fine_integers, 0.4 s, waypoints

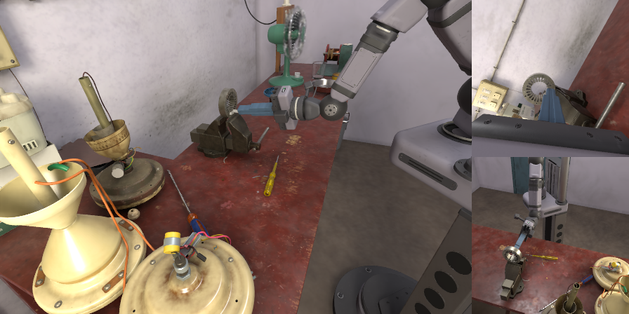R 425 483 156, 73 66 -16, 11 -35 -93, 0. Camera -283 751 468, 80 -26 -54, -35 -94 -6
42534,48323,15619,-17588,4499,-8522,0

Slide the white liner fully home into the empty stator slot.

43063,48735,15411,-17573,4496,-8525,0
